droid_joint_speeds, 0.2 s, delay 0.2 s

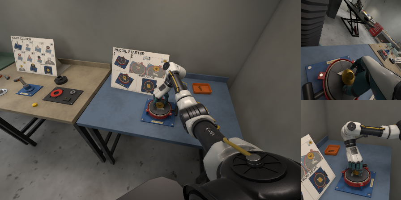R joints 45 25 54 56 -105 -92, 519 -357 80, 0 0 -100, 7 100 0, 37, tips 15 11 124, 15 84 126, 6 43 74, -10 40 66, -21 39 60. Torso joints 446. Base. Camera 64 -44 690, 61 -33 -72, -47 -88 0

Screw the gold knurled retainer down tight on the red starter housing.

[-0.01, 0.00, -0.01, 0.00, 0.01, -0.01, 0.70, 0.000, 0.005, 0.000, 0.000, -0.011, 0.000, 0.000, 0.000, 0.000, 0.000, 0.000, 0.000, 0.000, 0.000, 0.000, 0.000, 0.000, 0.000, 0.00]
